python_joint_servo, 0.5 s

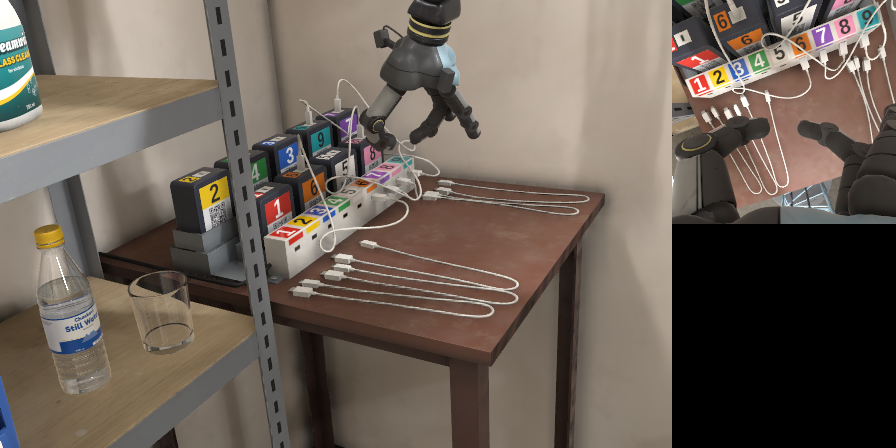R joints 14 55 -6 127 -7 -22 111, 588 -190 174, 32 -13 -94, -49 -87 -5, 34, tips 0 -30 158, 30 125 156, 0 27 161, -30 125 157. Torso joints 820. Base. Camera 191 822 484, 43 -82 -37, -90 -43 -9
arm.servo_j([0.241, 0.954, -0.101, 2.211, -0.125, -0.376, 1.934])
arm.gripper.move(0.034)
arm.move_thumb(0.000, -0.030, 0.158)
arm.move_index(0.030, 0.125, 0.156)
arm.move_middle(0.000, 0.027, 0.161)
arm.move_ring(-0.030, 0.125, 0.157)
torso.move(0.820)
base.move(0.000, 0.000, 0.000)

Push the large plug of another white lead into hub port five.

arm.servo_j([0.204, 0.989, -0.115, 2.120, 0.081, -0.208, 2.122])
arm.move_middle(0.000, 0.027, 0.160)
arm.move_ring(-0.030, 0.124, 0.156)
